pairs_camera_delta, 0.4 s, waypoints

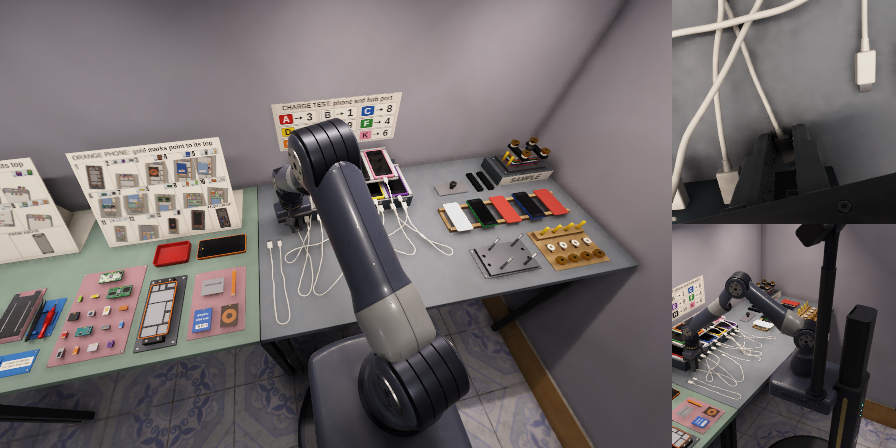R -134 13 906, 0 62 79, -94 27 -21, 17. Base. Head -11 52. Camera 735, 0 -61 -79

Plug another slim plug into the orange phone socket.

position x=+0 y=+0 z=-1 rotation rx=-0.2 ry=+0.1 rz=+0.6 grip=-17 | base forward=+0 left=+0 turn_left=+0.0 | head pan=-0.1 tilt=+0.0
